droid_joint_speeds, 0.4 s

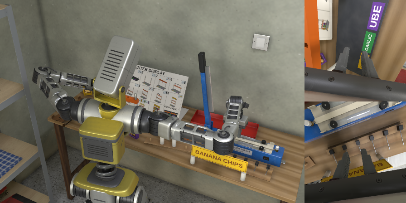R joints 83 107 -79 106 -93 85 16, 300 -560 188, 15 -11 -98, -30 -95 6, 27. L joints 108 55 -121 123 -113 56 -31, 446 198 125, 41 -11 -91, -87 25 -42, 27. Torso joints 369. Base. Camera -1172 -539 1294, 81 23 -54, 27 -96 0

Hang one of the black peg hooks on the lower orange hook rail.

[0.02, 0.15, -0.56, -0.45, 0.21, -0.70, -0.85, 0.75, -0.01, 0.00, 0.00, 0.00, -0.01, -0.01, 0.00, 0.75, 0.002, 0.000, 0.000, 0.000]
